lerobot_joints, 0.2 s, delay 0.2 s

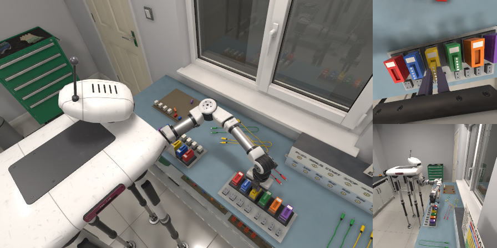R joints 11 103 97 98 78 81 -107, 501 -455 108, 0 0 -100, -1 -100 0, 11. Torso joints 592. Base. Camera 6 -587 1127, 43 51 -75, 67 -73 -10
{"j1.pos": 11.4, "j2.pos": 102.8, "j3.pos": 97.0, "j4.pos": 98.2, "j5.pos": 78.1, "j6.pos": 81.2, "j7.pos": -107.1, "grip.pos": 10, "t1.pos": 592.4, "forward.pos": 0.0, "left.pos": 0.0, "turn_left.pos": 0.0}

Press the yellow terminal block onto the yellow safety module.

{"j1.pos": 11.3, "j2.pos": 102.3, "j3.pos": 97.6, "j4.pos": 98.5, "j5.pos": 78.7, "j6.pos": 80.6, "j7.pos": -107.3, "grip.pos": 0, "t1.pos": 592.4, "forward.pos": 0.0, "left.pos": 0.1, "turn_left.pos": 0.0}
